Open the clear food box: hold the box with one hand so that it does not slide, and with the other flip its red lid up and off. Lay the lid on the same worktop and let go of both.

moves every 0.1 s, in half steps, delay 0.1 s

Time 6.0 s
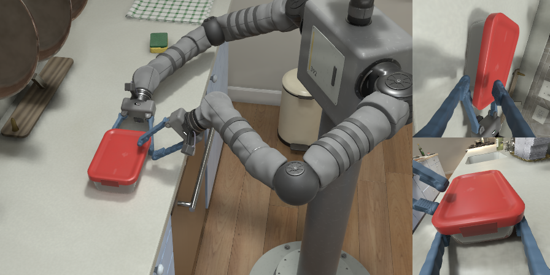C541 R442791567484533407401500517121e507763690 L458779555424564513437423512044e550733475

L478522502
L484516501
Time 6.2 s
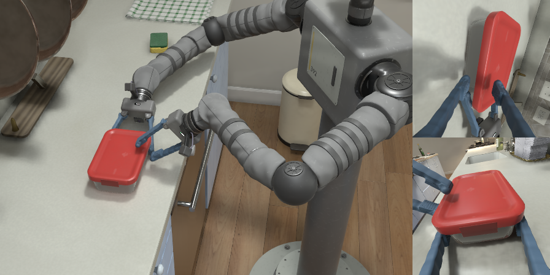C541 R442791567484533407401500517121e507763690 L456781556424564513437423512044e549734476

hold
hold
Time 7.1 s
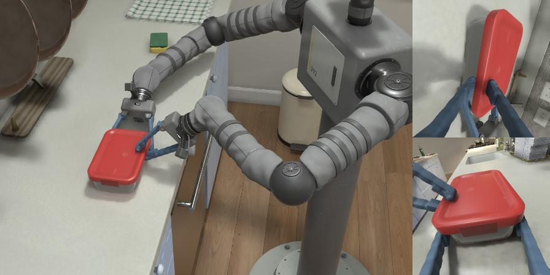C541 R442791567484533407401500517121e507763690 L454782556424564513437423512020e549735477

hold
L500502500500502498491
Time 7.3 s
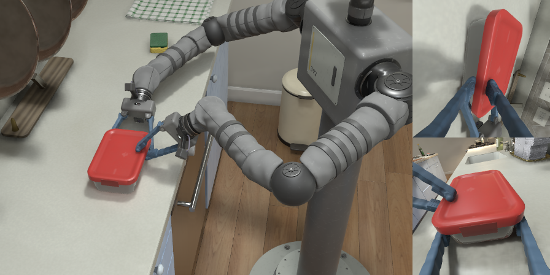C541 R442791567484533407401500517121e507763690 L454782556424563513438423511019e549736477

hold
hold
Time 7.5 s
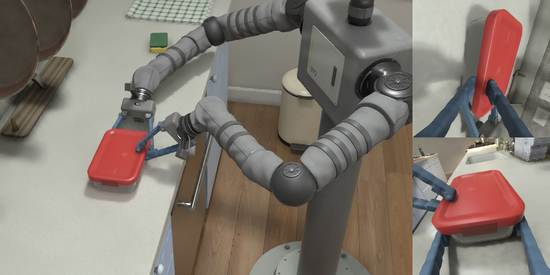C541 R442791567484533407401500517121e507763690 L454782556424563514438422511019e549736477

hold
L500502500498500496500
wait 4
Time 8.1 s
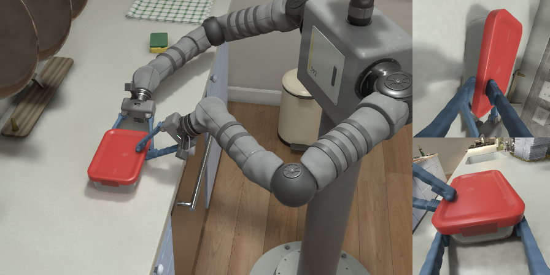C541 R442791567484533407401500517121e507763690 L454782556423563514438422511019e549736477

L500496500
L500488500
L500480500
L500474500
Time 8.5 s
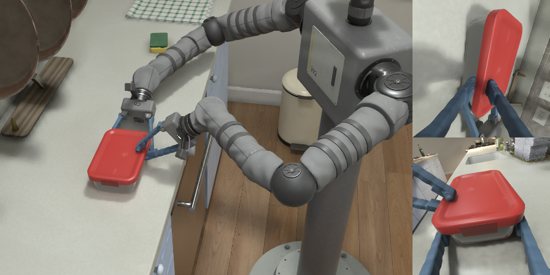C541 R442791567484533407401500517121e507763690 L454782556423563514438422512019e549736477

hold
R500514500
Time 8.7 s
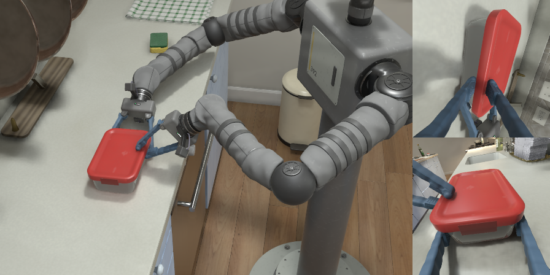C541 R442791567484533407401500517121e507763690 L455781556424564513437423512019e549734477

hold
hold
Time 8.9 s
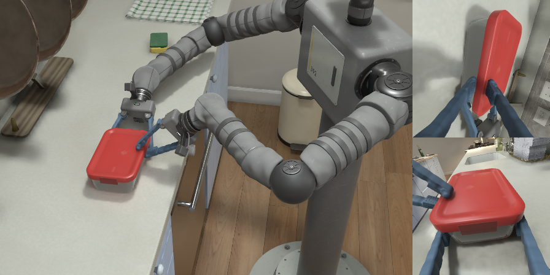C541 R442791567483533407402500518121e507763690 L455780556425564513437424512017e549733477

hold
L496498500
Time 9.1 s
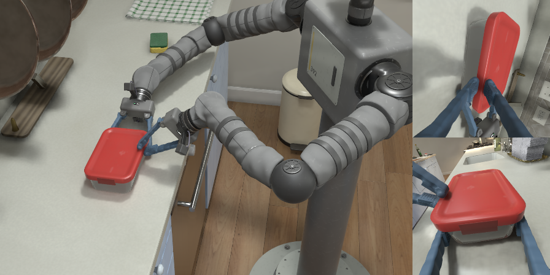C541 R441791567482533407402500519121e507763690 L455779556425564513437424512011e549733477

L496498498502500500531
L501500486
L502502472
